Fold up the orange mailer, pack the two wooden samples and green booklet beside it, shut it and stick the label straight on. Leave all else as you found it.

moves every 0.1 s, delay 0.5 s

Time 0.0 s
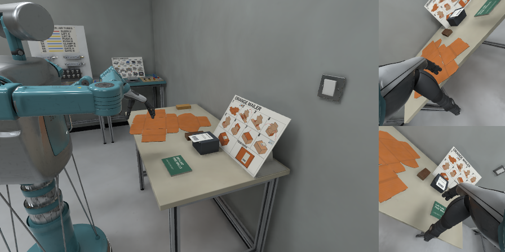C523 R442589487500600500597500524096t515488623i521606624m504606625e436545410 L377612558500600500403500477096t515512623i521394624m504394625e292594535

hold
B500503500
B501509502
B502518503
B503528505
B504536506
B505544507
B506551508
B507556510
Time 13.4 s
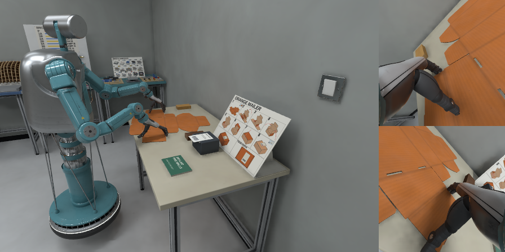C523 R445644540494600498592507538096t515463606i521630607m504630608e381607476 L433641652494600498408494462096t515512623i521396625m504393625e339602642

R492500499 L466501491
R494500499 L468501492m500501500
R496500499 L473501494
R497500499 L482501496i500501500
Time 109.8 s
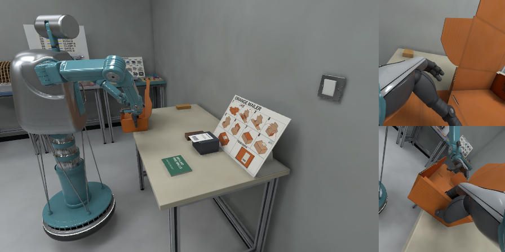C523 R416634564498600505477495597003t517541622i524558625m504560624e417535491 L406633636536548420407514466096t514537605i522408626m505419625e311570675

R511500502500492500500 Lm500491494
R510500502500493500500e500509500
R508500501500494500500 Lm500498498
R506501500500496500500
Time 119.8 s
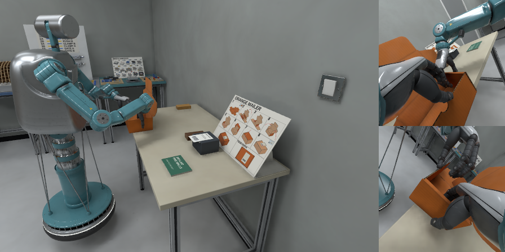C523 R424631565497600505457495590045t515517624i522577625m504577625e393596490 L401616578534589469411541519045t515483625i521424626m504424625e314601649

R493494515498519500500 L492497542485490507500
R493501515498520500500 L491499541486490507500
R494501516498520500500 L489501541486490507500e474473520
R493501516498519500500 L487502540486490507500e475470519
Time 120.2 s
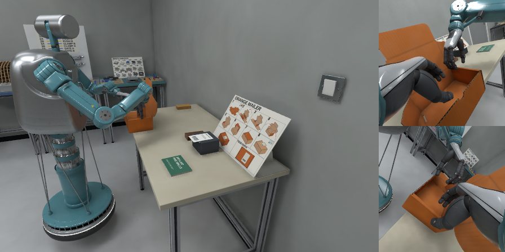C523 R423614567498600504464496593045t515517624i522577625m504577625e397593490 L399613594531584456406534500045t515483625i521424626m504424625e305595659

R493501516498519500500 L487502541485490507500
R493507515498519499500 L487502540485490507500
R494514514498519499500e480516516 L488504539486490507500
R495531510499513500500e474520511 L496513535488491506500
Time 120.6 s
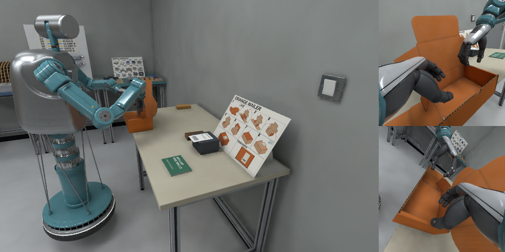C523 R420613574499600501495499600045t515517624i522577625m504577625e395595492 L394612613530575442405520477045t515483625i521424626m504424625e293585668

R498547505500506500500 L504524528490493505500
R500554500 L510528516494496503500
R500551499 L512525505
R500540499 L508516500
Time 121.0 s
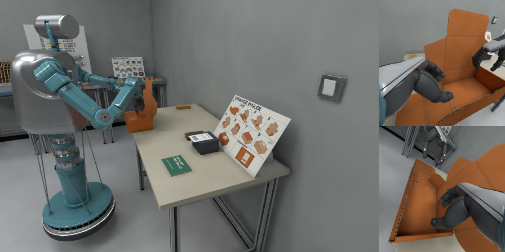C523 R418616579500600498519502598045t515517624i522577625m504577625e390600498 L390613627532566432407506463045t515483625i521424626m504424625e284572674

R500527500
R499514500
R499509499
Ri499502501m500502501
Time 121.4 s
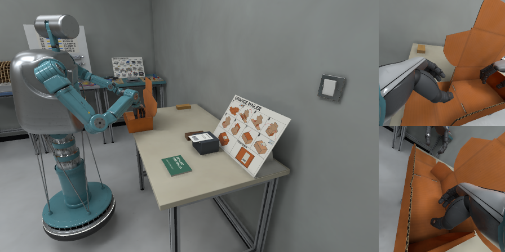C523 R417636580499600498525502597045t515517624i522577625m504577625e381606497 L393623634533561428410498457045t515483625i521424626m504424625e287573674

R499509498i499503501
hold
Ri500505501m500503501
hold
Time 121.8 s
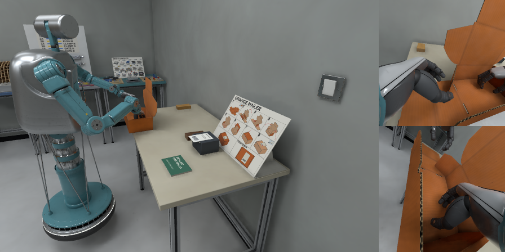C523 R417641581500600499524501597044t515516624i521574625m504575625e379607496 L393624634533561428410498457045t515483625i521424626m504424625e288574674

Ri500505501 L501500501
Rt501501501i500506501m500503501
hold
Ri500506501m500503501
Ri500506501
Ri500507501m500503501
L504504499500501500500
Rt502499500 L511509495500502500500
